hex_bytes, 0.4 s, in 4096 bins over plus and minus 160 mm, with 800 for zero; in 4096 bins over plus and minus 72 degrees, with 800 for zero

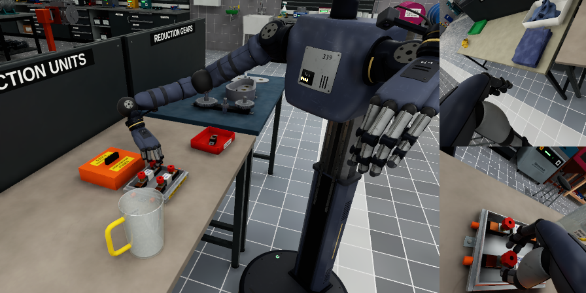R -237 596 962, 0 100 -1, 74 0 -67, 32, tips 15 23 124, 24 70 125, 6 70 125, -10 40 66, -22 39 59. L 244 212 391, 0 100 0, 82 0 58, 96, tips 15 12 123, 21 -106 124, 4 -106 125, -13 -107 122, -28 -104 102. Base. Camera 659, 1 48 88, 100 -2 0

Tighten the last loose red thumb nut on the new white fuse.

8018067FE7FC7F55BECD08018528007FC7A580180079E801800800800800800800800800800800800800000800800800800800800800800800800800800800800800800800800
